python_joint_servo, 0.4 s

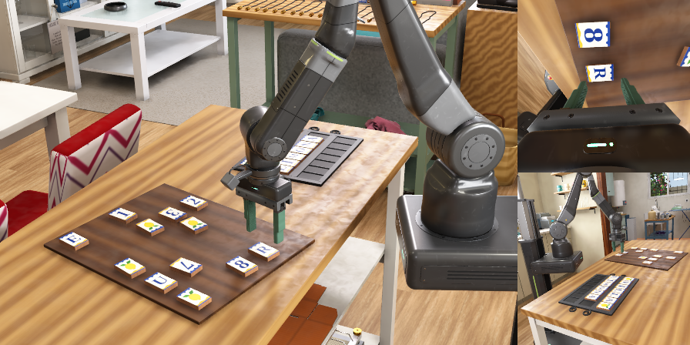R joints -16 39 108 -1 34 145, 452 47 54, 0 -1 -100, 79 -62 0, 64. Torso joints 456. Camera 353 1395 834, 7 -90 -43, -100 -7 -2
arm.servo_j([-0.287, 0.672, 1.876, -0.010, 0.597, 2.531])
arm.gripper.move(0.064)
torso.move(0.456)

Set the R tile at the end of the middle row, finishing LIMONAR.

arm.servo_j([-0.320, 0.706, 1.866, -0.003, 0.572, 2.574])
